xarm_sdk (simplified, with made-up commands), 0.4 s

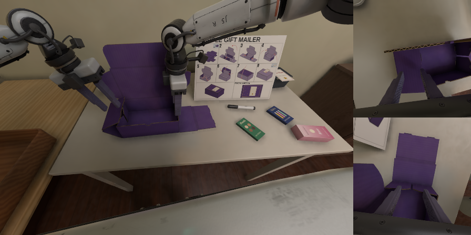R 486 -80 871, 1 -1 -100, -100 7 -1, 62. L 507 179 904, -1 -24 -97, -7 -97 24, 46. Base. Camera 142 -14 1235, 61 -12 -78, -19 -98 0
right.set_servo_cartesian([485.6, -79.7, 870.8, -179.6, -0.3, -94.0])
right.set_gripper_position(409)
left.set_servo_cartesian([506.9, 178.9, 904.1, 166.3, -0.2, -4.0])
left.set_gripper_position(308)
base.move(0.0, 0.0, 0.0)

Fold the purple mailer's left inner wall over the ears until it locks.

right.set_servo_cartesian([486.5, -80.7, 859.7, -179.9, -0.5, -93.9])
right.set_gripper_position(470)
left.set_servo_cartesian([508.6, 209.2, 887.0, 152.0, 0.2, -4.0])
left.set_gripper_position(396)
